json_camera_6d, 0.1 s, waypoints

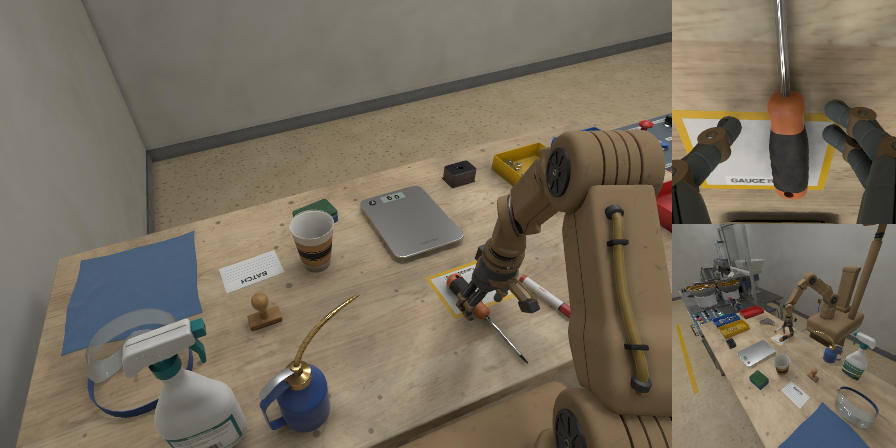R 268 145 740, 3 70 71, -91 32 -27, 54, tips 0 -36 122, 10 33 123, -10 33 123. Camera 642, -7 -75 -66
{"arm": {"position": [0.268, 0.145, 0.740], "rotation": [0.421, 0.638, -0.644, -0.907, 0.320, -0.275], "gripper": 0.054, "thumb": [0.000, -0.036, 0.122], "index": [0.010, 0.033, 0.123], "middle": [-0.010, 0.033, 0.123]}}

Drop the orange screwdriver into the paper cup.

{"arm": {"position": [0.268, 0.154, 0.747], "rotation": [0.421, 0.638, -0.645, -0.907, 0.322, -0.274], "gripper": 0.050, "thumb": [0.000, -0.033, 0.122], "index": [0.010, 0.031, 0.123], "middle": [-0.010, 0.031, 0.123]}}
